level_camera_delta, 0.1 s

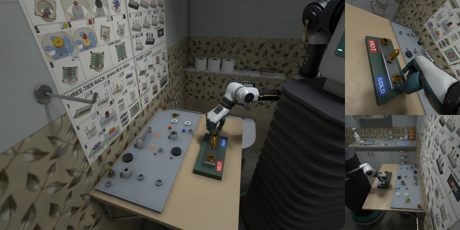R 191 553 674, 0 100 0, -91 0 -42, 10, tips 15 29 124, 15 63 125, 7 44 74, -10 41 64, -22 39 59. Base. Camera 638, -2 55 84, 100 3 0

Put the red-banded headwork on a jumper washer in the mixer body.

R500500500500500500497t500502500i500500500m500500501r500499501l500500500 B500500500
